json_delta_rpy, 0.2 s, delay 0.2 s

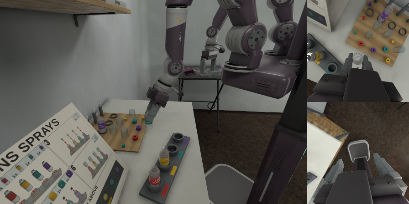R 349 -28 1019, 0 0 -100, 0 -100 0, 94. L 229 515 949, 20 38 -90, 89 -46 1, 31. Base. Camera -230 824 1284, 73 -53 -44, -60 -80 -3

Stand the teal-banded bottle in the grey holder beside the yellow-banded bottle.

{"left": {"position": {"x": -42.6, "y": -6.6, "z": -5.9}, "rotation": {"roll": -0.3, "pitch": 0.2, "yaw": 6.8}, "grip": 0.31}}
